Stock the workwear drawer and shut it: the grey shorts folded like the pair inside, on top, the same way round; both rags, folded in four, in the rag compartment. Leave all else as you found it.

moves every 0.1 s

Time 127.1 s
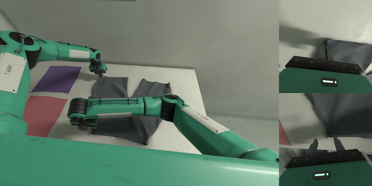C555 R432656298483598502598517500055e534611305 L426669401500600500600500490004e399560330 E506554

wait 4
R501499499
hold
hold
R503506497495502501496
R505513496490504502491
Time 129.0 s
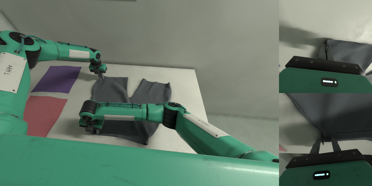C555 R434670296480597486598519489039e538620300 L426669402500600500600500490004e399560330 E506554

R501503499
hold
hold
R501503499500500500461
hold
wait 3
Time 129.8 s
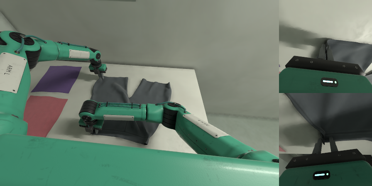C555 R434671297481597486598518489016e537620300 L426669402500600500600500490004e399560330 E506554

hold
R501501499
hold
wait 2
R502488499500501501500 L502482498501500500500e491496496
R504476499 L505466498503500499500e480489491
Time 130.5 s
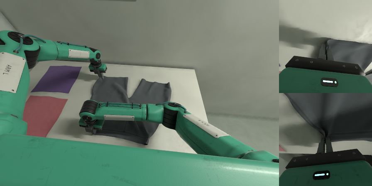C555 R434669296480597486598519488005e538620300 L427666401500600500600500490004e397558329 E506554

R505470498 L507458498505501498500e476489489
R506471497501501501500 L510460497505501499500e479493489
R508474497 L513461498506501499500e485488491
R511476498500501501500 L517462497506501498500
R513476497500501501500 L521462496507501498500
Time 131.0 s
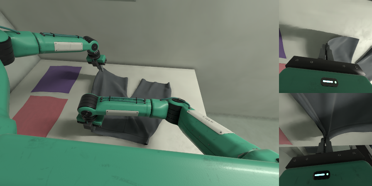C555 R438655296478597488597521487005e542616304 L432646401503599511599498488004e386550323 E506554

R515477496501501501500 L524464495507500498500
R516479497501501501500 L526467495507501498500e500483498
R516482497500501501500 L527470495506501498500e503483499
R516484496500501501500 L527474495505501499500e507486502
R516485496500501501500 L527477495e510488504
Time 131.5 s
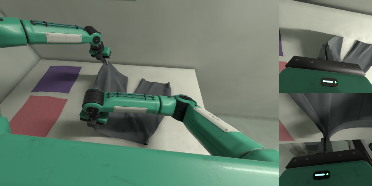C555 R446644295476596489596523486005e549615306 L446629398506597523599497486004e385540321 E506554

R516487496500501501500 L527479495502500499500
R517488496501501501500 L528481495502501499500
R518489496 L528482495502501500500
R518490496 L529484494502501500500
R518492496500501501500 L530487494e517492507
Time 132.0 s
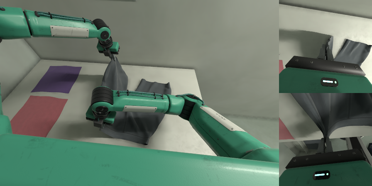C555 R454639293474596490596524484005e556615307 L460619396507596526599497485004e391535323 E506554

R518493497 L531489495502500499500e519493508
R519494496501501501500 L532491495e519495508
R519495496 L532494494502501500500e520496508
R520497496e519499501 L532495493503501500500e521497508
R520497495500501501500e520499500 L533496493e522498508
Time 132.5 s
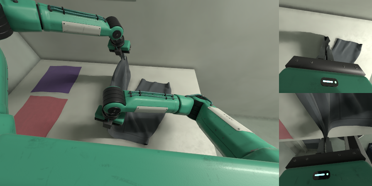C555 R464636292473596492595526483005e566615307 L477615394508595529599497484004e401531327 E506554

R520497495 L533496494502501499500e524499509
R521497496501501501500 L534496494502501499500
R520498496 L533497493502501500500
R520499496501501500500 L533498494502501500500
R520500496 L532500494502501500500
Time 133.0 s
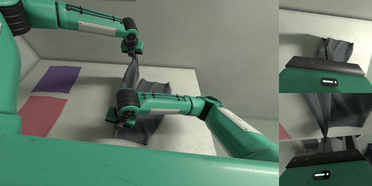C555 R475635290471596493595527482005e576616306 L495614391509594532598497482004e413530331 E506554

R520501496501501501500 L532502494502501500500e527502507
R519503496 L532505494503500499500e529501506
R519505495500501501500 L532507494503500499500
R519507495500501501500 L531510494502501499500
R518507496501501500500 L530512494502501500500
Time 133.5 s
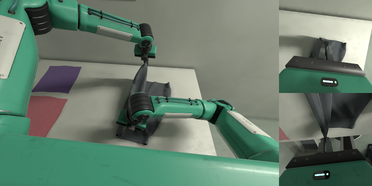C555 R485637288469595495594529481005e588617302 L512618389510593536598497481004e427531334 E506554

R517507496501501500500 L529513494502501500500
R516508496501501501500 L528513494502501499500e528509504
R516509496501501501500 L526514495503501499500
R515510497 L524515495
R514510497501501500500 L523518496502500500500
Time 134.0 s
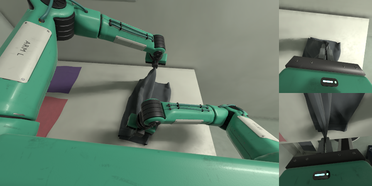C555 R494643287469595497593530480005e598619296 L526627386511592539598497480004e441537336 E506554

R513511497501501501500 L522519496502501500500
R513513497501501501500 L521521495503501499500
R512514497 L520522495e524517500
R511514497501501500500 L518523496502501500500
R510514498 L516523496503501500500
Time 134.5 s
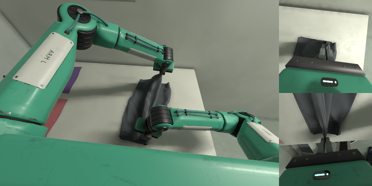C555 R501650286468595499593531479005e608620289 L538639385511590542598498479004e453545337 E506554

R509515498501501501500 L514524496503501499500
R507516498501501501500e514501488 L513526497502501499500
R506517497501501500500e512501489 L511527497502500499500
R505516498501501500500e510501490 L510526497502501499500e510531498
R503510498 L505516498502501500500e502524499
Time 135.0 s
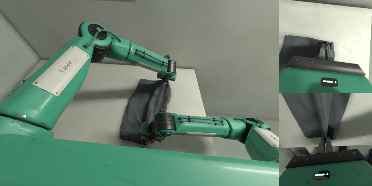C555 R505659285467594501592533478005e614622282 L545654383513588545597498477004e461558336 E506554

R500503499 L500505499501500500500e501513500
hold
hold
hold
hold
R498500499 L498499499
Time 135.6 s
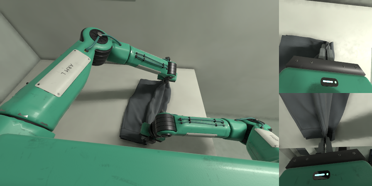C555 R505659285467594501592533478005e615621282 L545655383512588546597498477004e461560336 E506554

L497499498
hold
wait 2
R499499500
hold
hold
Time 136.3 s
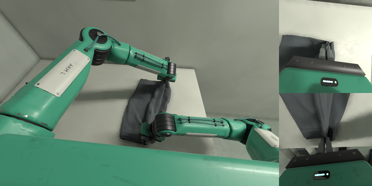C555 R505659285467594501592533478005e614622282 L545655383513588546597498477004e460560336 E506554

hold
hold
R501504498501503507500 L504504499500500504500
R504507498501505514500 L508510499500501508500e520516493
R507509498501505516500 L509513498501501509500e520523492
R505508498502504516500 L505513499501501509500e519522492
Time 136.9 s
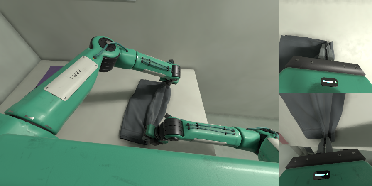C555 R506663285450587504583549473005e623622272 L548660383503589546597509476004e466566334 E506554

R502509498502503514500 L502514500500500507500e514523492
R501509499503502512500 L500514500499499505500e510526493
R500509499503501510500 L498515499499499504500
R500509499503501509500 L498514499499499503500
R500505499502500506500 L499508499
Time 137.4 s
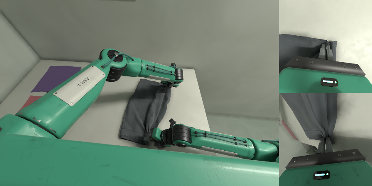C555 R507667285434575510570566473005e633620258 L548667383495590544596516477004e472576331 E506554

hold
hold
hold
hold
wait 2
R499500499500500500517 L499500500500500500520
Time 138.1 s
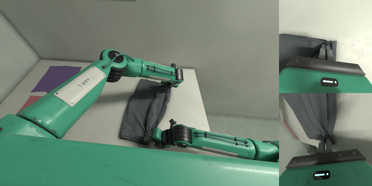C555 R507668285433574510570566474005e633620258 L548667383495590544596516477004e472576331 E506554

hold
hold
hold
hold
hold
hold
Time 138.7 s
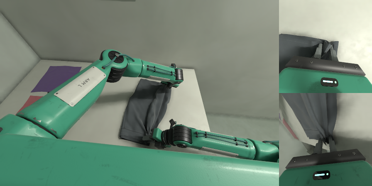C555 R507668285433574509570566474022e633620257 L548668383495590544596516477024e473576330 E506554

R507495498500500498500 L506492498501501499503
R514489497499500496503 L513485497502501497500
R515485496499500495503 L513480496503501496500
R513484497499500495500 L506477496502501496500
R511480502499500492500 L497473496499501497500
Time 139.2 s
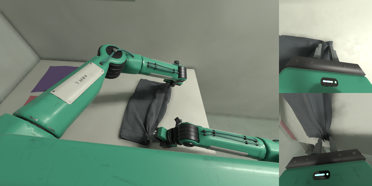C555 R514661284439579508575560472025e637615258 L553659382500589546596512476027e472572331 E506554

R510476508499500488505e497488526 L490469495497500498504e483478509
R510473515498500486500 L481466493496500499500e476473510
R510472520498500486503 L475464491495500499500e470474511
R508477522498500486500e486488538 L472468490495500499500e465477509
R506483521498500486500e484488534 L470474490495500499503e465482507
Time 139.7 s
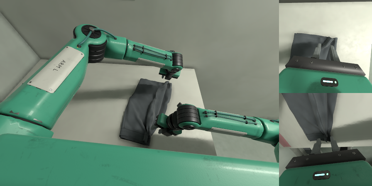C555 R520648294461592506587539471033e633609274 L542641378503592539596508475034e457558336 E506554

R504490520499500490500e487489525 L470481490495500499500e468486505
R503497517499501493500 L470489489495500500500e470490503
R503499517499501495500e493495513 L469491489496500501500
R502499517499500495504 L468491489496500501500
R501500517500500495500 L466491489496500500500
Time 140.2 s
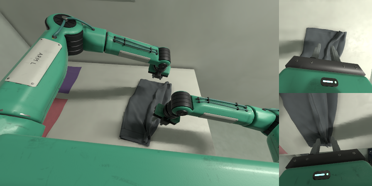C555 R522647304472596504591527470037e628605284 L526636373503595532596506474034e440551338 E506554

R500501516500501495500 L464494488495500500503
R500500516499501495500 L463493489495500501500
R500500516499501496500 L462493488496500501503
R500500516500500496500 L461493488496500501500
R500500515500500495504 L460494487496500501500e464494493
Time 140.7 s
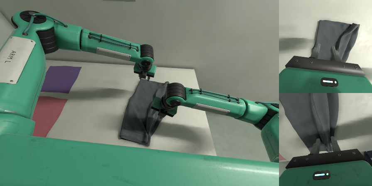C555 R523648313481598503593519469037e624604290 L506632367502597525596504474038e420548336 E506554

R499500515499501495500 L458495487496500500500e464493491
R498500515499501496500 L457495487496500500503
R498501515500500495500 L456496486495499501500
R497501515500500495500 L454496486495499501500
R497501515499501495500 L452496486496500501500e458497481
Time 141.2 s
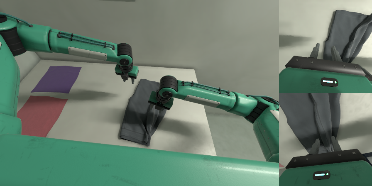C555 R522649321490599502594510467041e618602296 L482631360502598517596503474041e398545329 E506554

R496501514499501496504 L452497486496500501500e459497479
R496502514500500496500 L451498485496500501500e458499476
R495503514500500495500 L449498484496500500503e458500472
R493503514500501495500 L447498484496500500500
R493502513500501496500 L450499485496500501500
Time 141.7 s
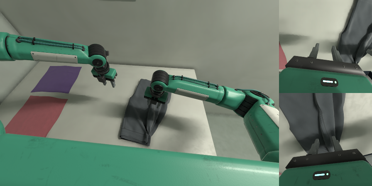C555 R519650330498600501594502466045e610601303 L454630352502599511596501473044e374544314 E506554

R496501508 L469499490
R500500502500500499500
hold
hold
L500499499
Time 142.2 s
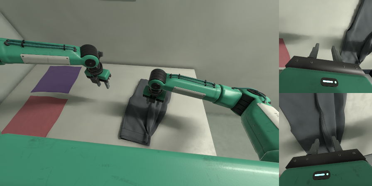C555 R519651331500600501594500466045e608601304 L449630350501600509596502473044e368545309 E506554

R499499498
hold
hold
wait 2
L501499499
R502499499 L502499499
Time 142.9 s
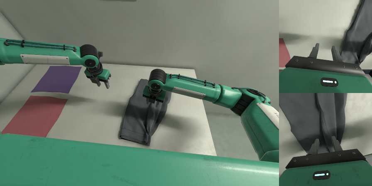C555 R519651331500600501594500466045e608601304 L449630350501600509596502473044e368545309 E506554

R503499499
hold
hold
L501499499
R500501500
R500511503
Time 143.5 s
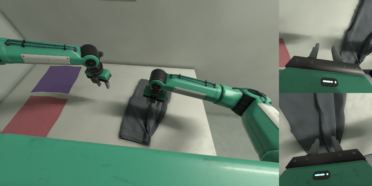C555 R519651331500600501594500466045e608601304 L449630350501600509596502473044e369545309 E506554

R499521507500500500497
R499524508e494506500
R499522508500500500497
R500518505
R500515502
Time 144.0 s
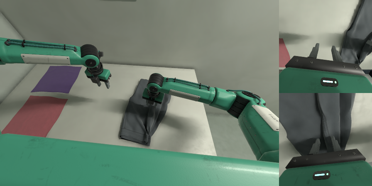C555 R519663335500600500594500466040e606604303 L449630350501600509596502473044e369545309 E506554

R500512501500500500500
R500510500
R501508500
R501507499
R501505498
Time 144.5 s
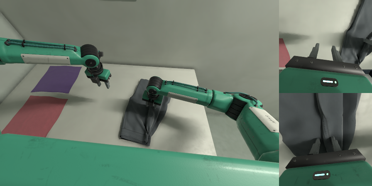C555 R518668336500600500594500466040e605607302 L449630350501600509596502473044e369545309 E506554

R501503499
hold
R500500499
hold
hold
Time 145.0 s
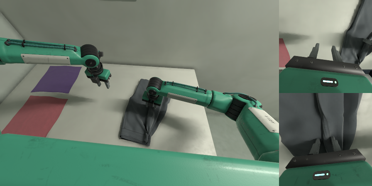C555 R518669336500600500594500466040e605607302 L449630350501600509596502473044e369545309 E506554

hold
R503500498500500500487
R506500497500500500473
R507500497
R507499497500500501494
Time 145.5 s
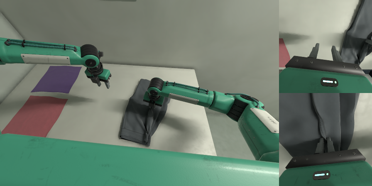C555 R520669335500600500594500467004e606607301 L449630350501600509596502473044e369545309 E506554

R507499497500500501494
R506499497500500500495
R504499498
hold
hold
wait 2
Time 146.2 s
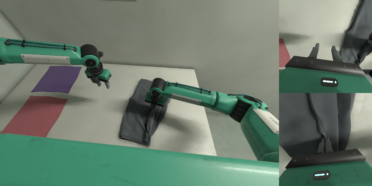C555 R522669334500600499594500467002e608607300 L449630350501600509596502473044e369545309 E506554

hold
R502492499502500505500
R504486498504500509500
R506484497504500511500
R506486497504500511500e523496485
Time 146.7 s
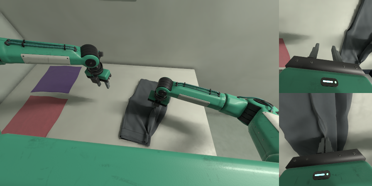C555 R524664334487599504593513467002e615606296 L449630350501600509596502473044e368545309 E506554

R507489497504500511500e523496483
R508493497504500512500e523498480
R509496497504500513500
R510498496505500514500
R511499496506500514500
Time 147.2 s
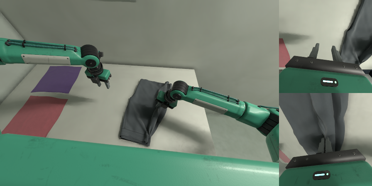C555 R528662333465593512587537469002e628606284 L449630351501600509596502473044e368545309 E506554

R512499496506500515500
R512498495505500515500
R512499495505500514500
R512500496505500513500
R511502496505500512500
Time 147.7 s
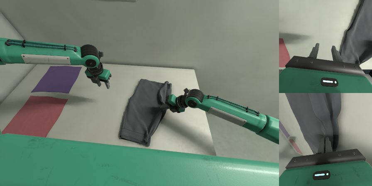C555 R534662331442579520575561473002e640605268 L449630351501600509596502473044e368545309 E506554

R510504496504500511500
R509507496504500511500
R509509496504500511500
R509509496504500510500
R505505497503500506500
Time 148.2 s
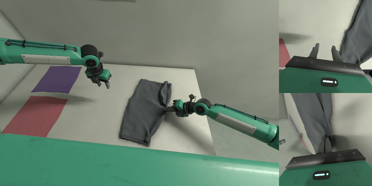C555 R539666329428565525561576478002e645604257 L449630351501600509596502473044e368545309 E506554

hold
hold
hold
hold
hold
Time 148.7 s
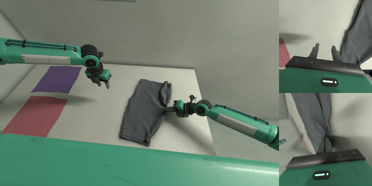C555 R539666329428565525561576478002e646604256 L449630351501600509596502473044e368545309 E506554

R499499499500500501500
hold
hold
hold
R500501499500500500514
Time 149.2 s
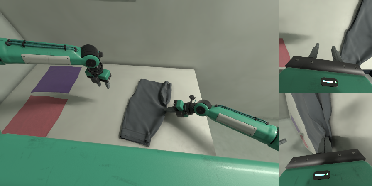C555 R539666329428564525560577478002e646604256 L449630351501600509596502473044e368545309 E506554

R500503499500500500520
R501504499
R501504499
hold
hold
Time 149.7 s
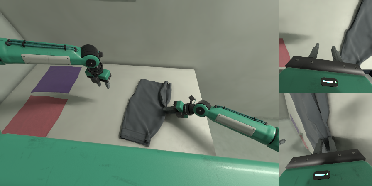C555 R539668329427564525560577478022e645605256 L449630351501600509596502473044e368545309 E506554

hold
R511494495499500497500
R522488491498500495500
R522485492499500495500e513479495
R515485496498500494504
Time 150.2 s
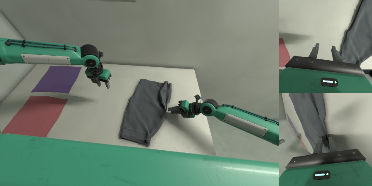C555 R547663327432569524565572477024e649599253 L449630351501600509596502473044e368545309 E506554

R507483501497499491500
R502482507497498488500
R499481514497498486500
R498479519496498486504
R497479524496498486500
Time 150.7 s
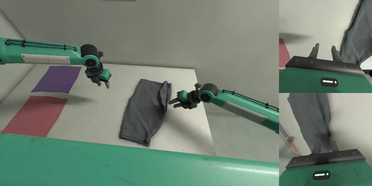C555 R548653334449584517581554475030e648595263 L449630351501600509596502473044e368545309 E506554

R496482527496498486500
R496487529496498486500
R495491529496498486506
R494496528496498485500
R493500528496497485500
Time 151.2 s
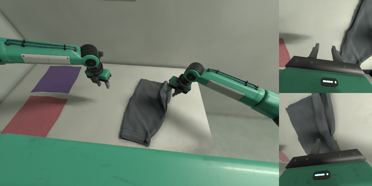C555 R545649350473596509593528476036e635593285 L449630351501600509596502473044e368545309 E506554

R491502530496497485500
R490504532496497485505e460491542
R488506534495497485500
R488507533496497486500 L500499499
R492505520498498492500
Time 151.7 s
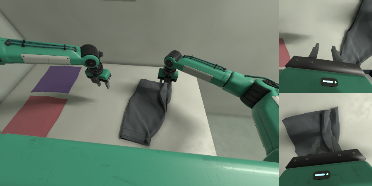C555 R540652367499600500598501480041e613590306 L449630350501600509596502473044e369545309 E506554

R498501506
hold
L502498498500500500500
hold
hold
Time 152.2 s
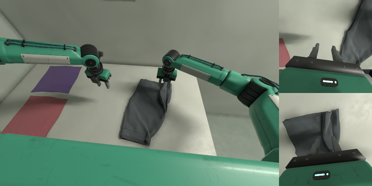C555 R540652368500600500598500480041e611589308 L449630350501600509596502473044e368545309 E506554

hold
R501500500
hold
hold
hold
R499512500500500499500
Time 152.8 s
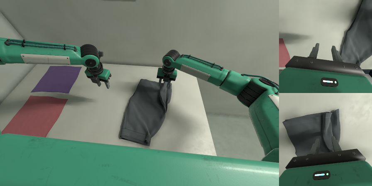C555 R540653368499600500598500480041e611589308 L449630350501600509596502473044e368545309 E506554

R498523501 L500499499
R498526501
R499521502
R500517500
R500512499
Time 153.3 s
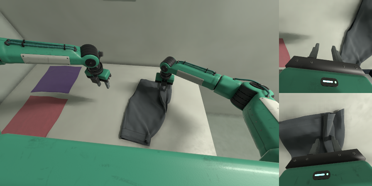C555 R539665369500600499598499480041e607595307 L449630350501600509596502473044e368545309 E506554

R501510499501501500500
R501509499
R501507499500500500500
R500504499
hold
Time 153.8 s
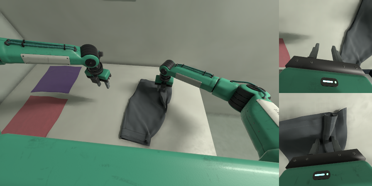C555 R539669369500600500598499480041e606597307 L449630350501600509596502473044e368545309 E506554

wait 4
R501498499
hold
hold
hold
R503499498500500500486
